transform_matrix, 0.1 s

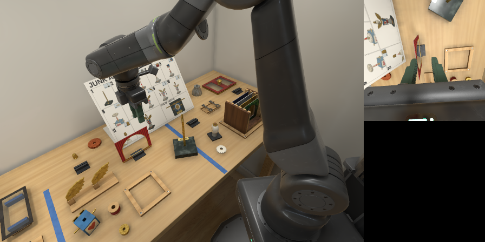R 480 -299 1046, -1 0 -100, -58 82 0, 28. Base. Camera 339 221 1454, -1 -76 -65, -100 7 -7
matrix: -0.816 -0.578 -0.008 0.480 -0.578 0.816 -0.004 -0.299 0.009 0.001 -1.000 1.046; gripper: 0.028
base: 0.000 0.000 0.000

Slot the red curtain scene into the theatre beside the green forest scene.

matrix: -0.816 -0.578 -0.001 0.514 -0.578 0.816 -0.004 -0.291 0.003 -0.002 -1.000 1.032
